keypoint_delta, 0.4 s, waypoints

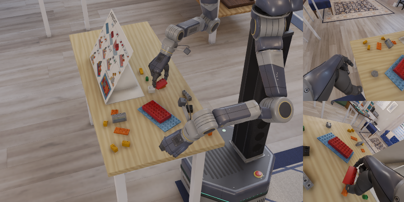R 19 1045 1340, 0 100 0, -70 0 -71, 38, tips 15 12 124, 14 85 125, 6 45 63, -10 42 56, -22 42 51. L 60 998 904, 7 82 56, 89 -31 35, 47, tips 15 -4 124, 15 -89 125, 6 -43 74, -10 -40 66, -21 -39 60. Base. Camera 1111, -1 66 75, 100 2 0

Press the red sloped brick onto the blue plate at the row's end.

R514500405491501487507501514t501520498i502479498m500500500r500500500l501499501 L500500500495502498503499501t499500500i501501500m500500500r500500500l500500499 B500500500
